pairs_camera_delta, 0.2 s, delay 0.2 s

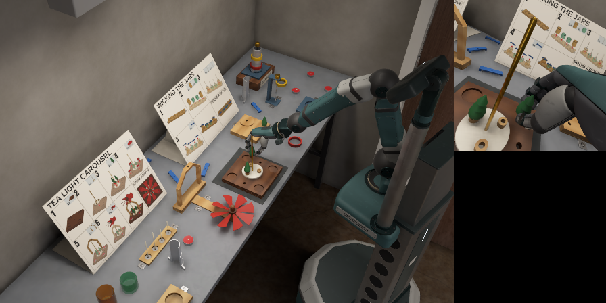R 103 -2 1993, -30 78 55, -77 -54 34, 17, tips 16 30 124, 24 63 125, 7 62 125. Base. Camera 1477, 1 -72 -70

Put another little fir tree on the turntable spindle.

position x=-5 y=+22 z=-13 rotation rx=-0.4 ry=-1.8 rz=-1.3 grip=-14 thumb thumb_x=+0 thumb_y=+10 thumb_z=-3 index index_x=-1 index_y=-4 index_z=-1 middle middle_x=+0 middle_y=-6 middle_z=-2
